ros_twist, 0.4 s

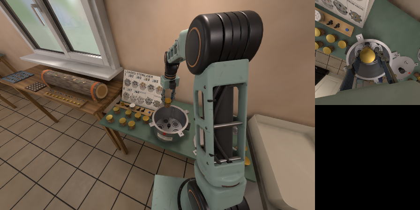R 530 129 239, 1 0 -100, 44 -90 0, 50. Base. Camera -1 143 725, 70 7 -71, 11 -99 0

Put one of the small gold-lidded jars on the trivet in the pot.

twist: {linear: {x: -0.020, y: -0.001, z: -0.049}, angular: {x: 0.00, y: 0.00, z: 0.03}}
gripper: {position: 0.041}
cmd_vel: {linear: {x: 0.000, y: 0.000}, angular: {z: 0.000}}
